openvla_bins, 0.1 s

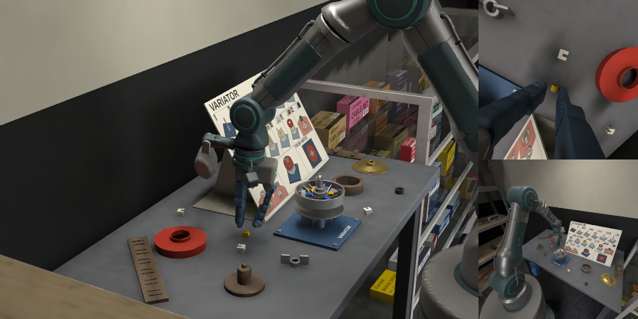R 9 132 1478, -8 92 39, -97 -15 16, 21. Base. Camera 719, -1 -93 -38

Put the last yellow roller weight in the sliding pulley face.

128 130 129 128 128 129 60 128 128 128
